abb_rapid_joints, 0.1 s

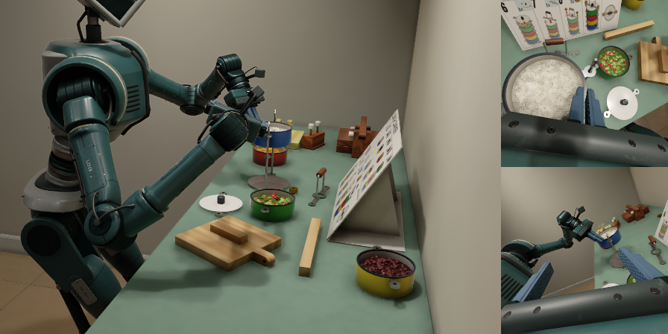R joints 18 41 10 114 -57 79 -25, 396 -196 291, 12 99 -7, 93 -14 -34, 110. L joints 54 38 -42 122 -116 86 16, 463 86 187, 41 -47 -78, -75 -66 0, 5. Torso joints 391. Base. Camera 348 -1437 590, 6 94 -32, 100 -5 4
T_ROB_R: MoveAbsJ [18.5,41.0,9.8,114.4,-56.6,78.8,-25.2], vmax, fine, tool0;
T_ROB_R: g_MoveTo 110.0;
T_ROB_L: MoveAbsJ [53.8,38.4,-42.1,122.0,-115.7,85.9,15.6], vmax, fine, tool0;
T_ROB_L: g_MoveTo 4.7;
Set_torso [391.0];
Set_base [0.0,0.0,0.0];

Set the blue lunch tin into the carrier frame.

T_ROB_R: MoveAbsJ [18.4,41.0,9.8,114.5,-56.6,78.8,-25.2], vmax, fine, tool0;
T_ROB_L: MoveAbsJ [48.7,39.7,-44.2,122.5,-120.3,81.3,14.2], vmax, fine, tool0;
T_ROB_L: g_MoveTo 0.0;
Set_base [-0.1,0.1,0.0];
